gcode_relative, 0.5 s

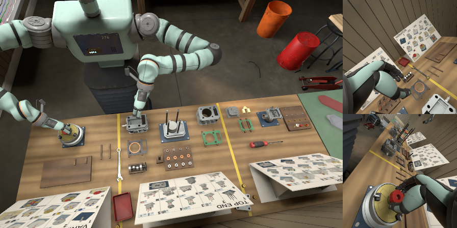R 383 -239 101, 0 1 -100, 47 88 1, 29, tips 13 19 105, 18 60 105, 3 60 105. L 406 134 279, -5 -26 -97, -98 17 0, 30, tips 13 -18 105, 18 -61 105, 4 -60 105. Base. Camera 775 202 965, -43 10 -89, 14 99 5

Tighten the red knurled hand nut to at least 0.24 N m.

T1 G91 G1 X0.3 Y0.0 Z0.4 A0.0 B-0.3 C-13.8 S14.1
T1 M100 (thumb) -0.1 -1.5 0.2
T1 M100 (index) -0.6 2.9 0.7
T1 M100 (middle) -0.4 1.0 0.2
T2 G91 G1 X0.2 Y0.1 Z-0.1 A0.0 B0.0 C0.0 S29.9
